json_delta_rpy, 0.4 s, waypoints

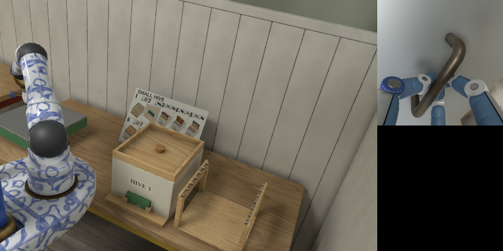R 407 532 886, 34 3 -94, 94 6 34, 0, tips 0 -11 144, 4 0 145, -5 0 144. Base. Camera -468 -742 1714, 77 41 -49, 53 -84 14

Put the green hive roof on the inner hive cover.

{"arm": {"position": {"x": 2.2, "y": -13.6, "z": 50.4}, "rotation": {"roll": 0.2, "pitch": 0.0, "yaw": -0.4}, "grip": 0.22, "thumb": {"thumb_x": 0.0, "thumb_y": 23.1, "thumb_z": -15.5}, "index": {"index_x": -31.5, "index_y": -14.7, "index_z": -28.3}, "middle": {"middle_x": 29.9, "middle_y": -13.7, "middle_z": -27.2}}, "base": {"forward": -0.1, "left": 0.3, "turn_left": 0.0}}
